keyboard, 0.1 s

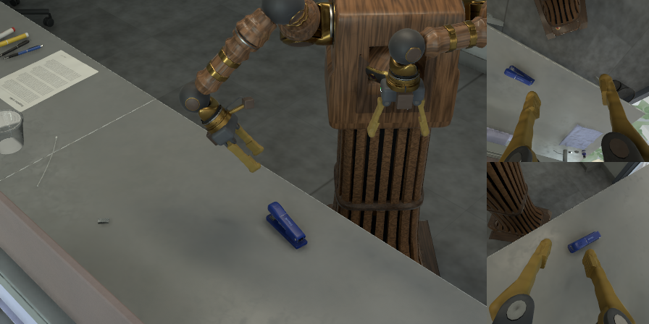R -23 1136 1416, 63 77 -13, -12 -7 -99, 55. L 296 1007 1334, 0 100 0, 100 0 -3, 100. Camera 1298, -3 63 78, 100 4 0

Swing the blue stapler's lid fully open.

R> d3 f12 s2 k1 e6 l3
